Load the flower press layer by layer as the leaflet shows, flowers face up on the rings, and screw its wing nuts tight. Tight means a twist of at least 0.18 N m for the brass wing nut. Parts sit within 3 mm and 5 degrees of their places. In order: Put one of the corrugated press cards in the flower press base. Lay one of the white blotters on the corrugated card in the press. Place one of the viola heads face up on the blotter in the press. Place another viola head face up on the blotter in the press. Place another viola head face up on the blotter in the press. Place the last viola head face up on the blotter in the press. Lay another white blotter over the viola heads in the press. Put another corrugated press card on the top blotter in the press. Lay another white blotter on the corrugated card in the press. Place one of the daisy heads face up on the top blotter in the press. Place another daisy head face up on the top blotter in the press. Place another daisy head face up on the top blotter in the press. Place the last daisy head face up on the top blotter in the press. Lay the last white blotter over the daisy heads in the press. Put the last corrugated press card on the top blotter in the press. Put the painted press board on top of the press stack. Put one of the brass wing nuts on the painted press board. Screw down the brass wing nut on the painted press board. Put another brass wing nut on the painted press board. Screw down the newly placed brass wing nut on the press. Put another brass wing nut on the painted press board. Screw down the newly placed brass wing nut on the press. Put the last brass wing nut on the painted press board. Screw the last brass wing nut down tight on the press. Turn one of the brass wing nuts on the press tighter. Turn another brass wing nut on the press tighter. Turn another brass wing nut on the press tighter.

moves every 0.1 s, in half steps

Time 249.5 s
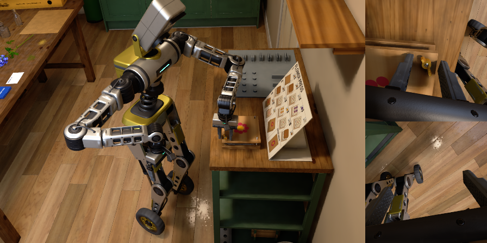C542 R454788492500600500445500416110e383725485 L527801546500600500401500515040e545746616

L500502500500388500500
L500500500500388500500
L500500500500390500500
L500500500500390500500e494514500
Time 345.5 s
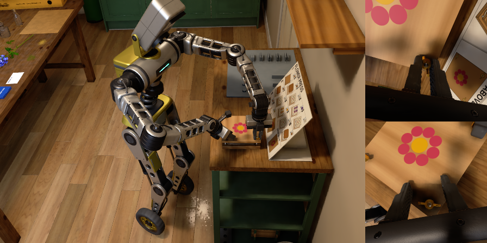C542 R533800551551575542563500423045e453732485 L564801543500600500600500500013e546728610

hold
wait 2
L503500500500516500500
L503500500500534500500e500494497
L503500500500540500500
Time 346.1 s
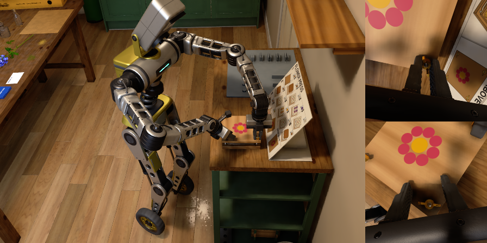C542 R533800551551575542563500423045e453732485 L564801543500600500599500488013e546727610

L503500500500542500500
L503500500500542500500
L503500500500540500500
L503500500500540500500
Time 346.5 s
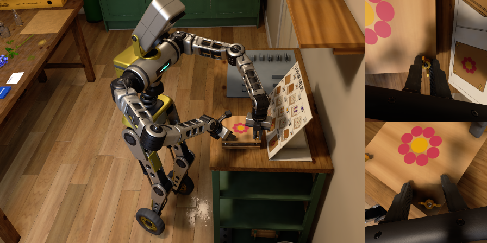C542 R533800551551576542563500423045e453732485 L564801543500600500592500460013e546728610

L503500500500542500500
L503500500500542500500
L503500500500542500500
L503500500500542500500
